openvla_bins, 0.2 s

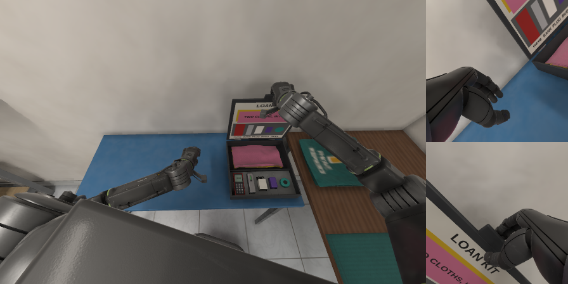R 227 -161 591, 14 9 99, -2 -100 10, 22, tips 13 22 104, 17 56 105, 4 56 105, -11 58 102, -24 59 92. L -71 73 690, 5 32 95, -17 94 -30, 22, tips 13 -22 105, 18 -57 105, 3 -56 105, -11 -57 102, -23 -59 91. Base. Head 16 54. Camera 747, 0 -58 -82

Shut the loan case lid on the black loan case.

129 169 115 139 128 128 68 128 128 128 128 128 128 128 128 128 128 128 128 128 128 128 128 128 128 128 128 128 68 128 128 128 128 128 128 128 128 128 128 128 128 128 128 128 128 128 128 128 128
